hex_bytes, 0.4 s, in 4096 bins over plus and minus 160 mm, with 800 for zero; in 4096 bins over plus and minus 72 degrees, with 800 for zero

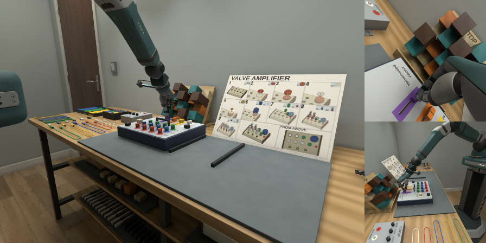R -73 176 898, 1 100 2, 43 -2 90, 0, tips 14 41 125, 17 50 125, 6 44 69. Base. Camera 266, 0 23 97, 100 1 0

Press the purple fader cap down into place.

7FF7FB7F6800800800FFF80C8477D98177C37E77FD8007F2800800800
